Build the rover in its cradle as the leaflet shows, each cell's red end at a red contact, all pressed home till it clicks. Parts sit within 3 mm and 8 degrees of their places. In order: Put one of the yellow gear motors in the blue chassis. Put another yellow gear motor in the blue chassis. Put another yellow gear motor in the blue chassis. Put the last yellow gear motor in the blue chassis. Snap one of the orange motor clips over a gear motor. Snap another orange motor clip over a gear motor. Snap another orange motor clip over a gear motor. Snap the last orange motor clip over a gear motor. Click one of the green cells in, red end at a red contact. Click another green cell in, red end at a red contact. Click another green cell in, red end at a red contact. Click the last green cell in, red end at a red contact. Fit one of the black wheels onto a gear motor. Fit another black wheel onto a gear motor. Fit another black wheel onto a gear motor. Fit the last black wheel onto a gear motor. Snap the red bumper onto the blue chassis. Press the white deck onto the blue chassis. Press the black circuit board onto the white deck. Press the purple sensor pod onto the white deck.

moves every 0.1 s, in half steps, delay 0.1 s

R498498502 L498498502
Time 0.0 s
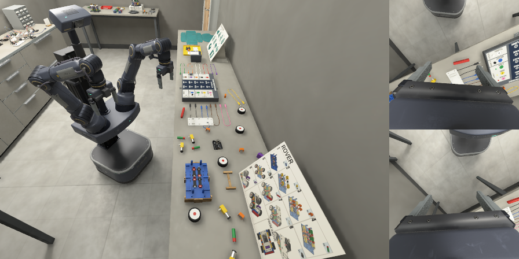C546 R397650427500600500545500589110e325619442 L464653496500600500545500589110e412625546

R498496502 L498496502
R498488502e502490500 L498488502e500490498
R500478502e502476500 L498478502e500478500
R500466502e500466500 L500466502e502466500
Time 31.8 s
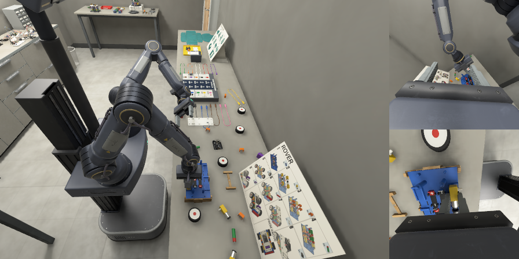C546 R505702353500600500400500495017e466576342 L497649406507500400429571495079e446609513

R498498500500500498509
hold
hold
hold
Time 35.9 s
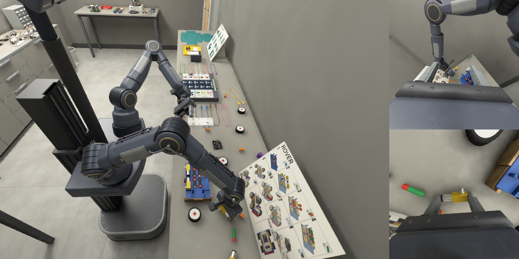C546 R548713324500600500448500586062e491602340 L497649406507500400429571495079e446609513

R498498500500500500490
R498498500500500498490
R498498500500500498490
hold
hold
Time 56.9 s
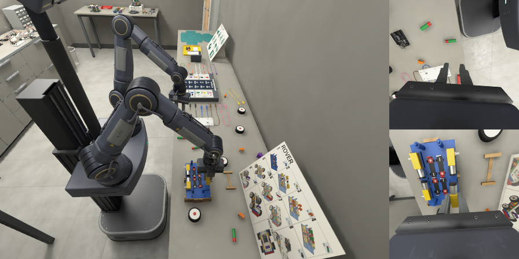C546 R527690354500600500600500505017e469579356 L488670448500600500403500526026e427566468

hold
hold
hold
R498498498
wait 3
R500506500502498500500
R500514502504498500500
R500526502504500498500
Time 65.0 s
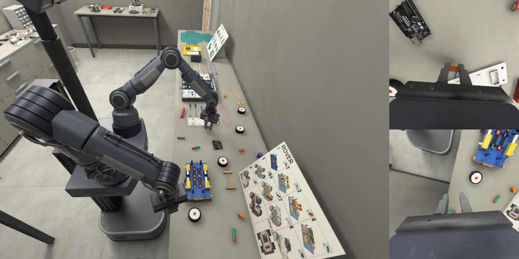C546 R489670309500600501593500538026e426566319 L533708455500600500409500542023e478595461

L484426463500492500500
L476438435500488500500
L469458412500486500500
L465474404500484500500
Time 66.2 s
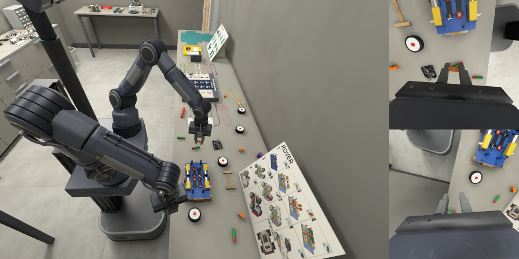C546 R489670309500600501593500538026e426565319 L516685402500600500401500514023e463579435

L465482404500484500500
L465480402500486500500
L463482402500486500500
L465490404498486500500
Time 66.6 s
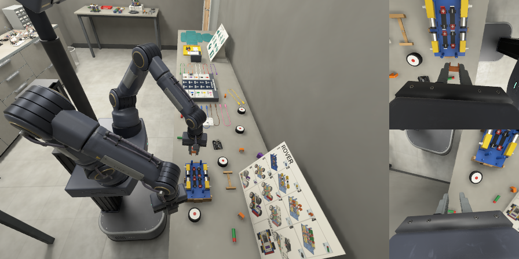C546 R489670309500600501593500538026e426565319 L509682381500600500400500503023e459579423

L472518424498486500500
L481546451500490500500
L491548477
L496534494500498500500
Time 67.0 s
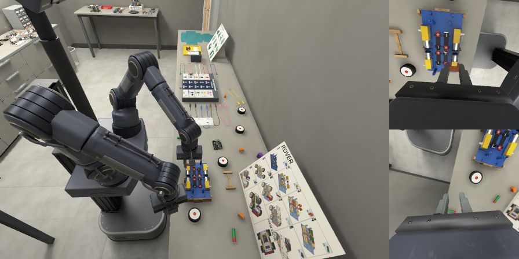C546 R489670309500600501593500538026e426565319 L504687367500600501400500495023e457582411

L498516502
hold
R498498502
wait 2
L498506502
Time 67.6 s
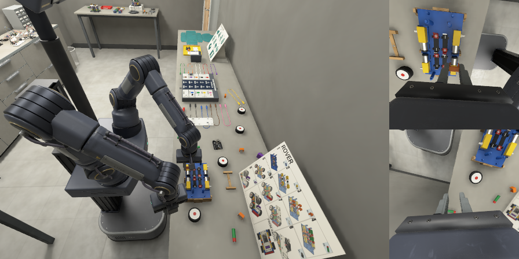C546 R489670309500600501593500538026e426565319 L504691366500600501400500494023e458585409

L498514504
L498528504
L498534502498502498500
L498530502
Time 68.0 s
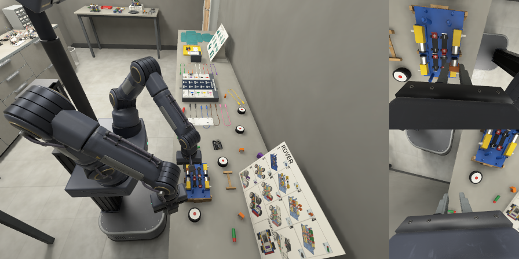C546 R489670309500600501593500538026e426565319 L504695367500600501400500494023e459586408

L496522502
L496518502
L498518502
L500522502
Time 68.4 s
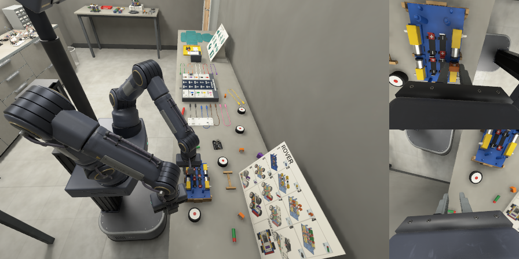C546 R489670309500600501593500538026e426565319 L503700366500600500400500495023e461588406

L498524502
L498526502500500500500
L498532502e516520495
L498534502
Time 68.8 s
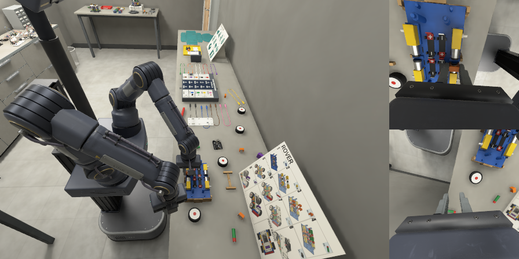C546 R489670310500600501593500538026e427565320 L503702367500600500400500495023e462590405

hold
hold
L498522502
L498510502
L498504502
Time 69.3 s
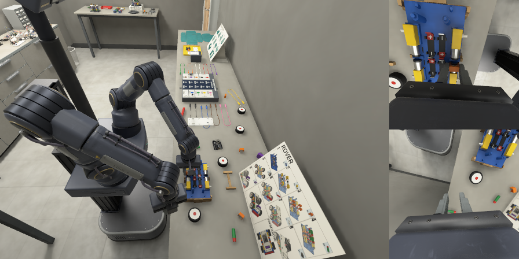C546 R489670309500600501593500538026e427566320 L503702366501600500400501495023e462590406

L498500502500500500510
L498498502500500500506
hold
hold
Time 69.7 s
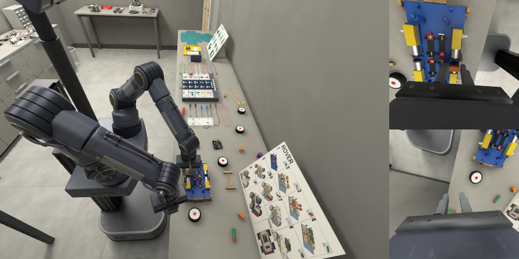C546 R490670309500600501593500538026e426566319 L503702366500600500400500495034e462590406

hold
hold
hold
L500486502
L500470502
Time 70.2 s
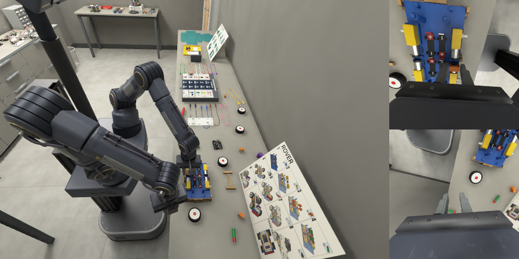C546 R489670309500600501593500538026e426566319 L503702366500600500400500495029e462590406

R498498502 L500444504
L501426510500498500504
L514428537500496500500
L528448568500494500507
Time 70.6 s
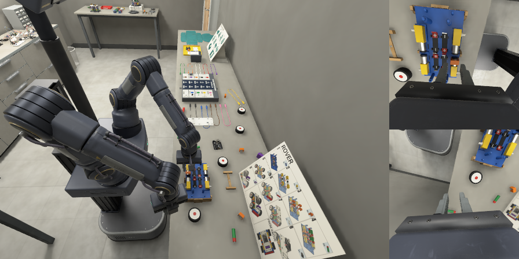C546 R489670309500600501593500538026e426566319 L504692367500600500400500494029e459585410

L539472592500492500500
L540488600500492500503
L540498600500492500500
L542498601500492500504
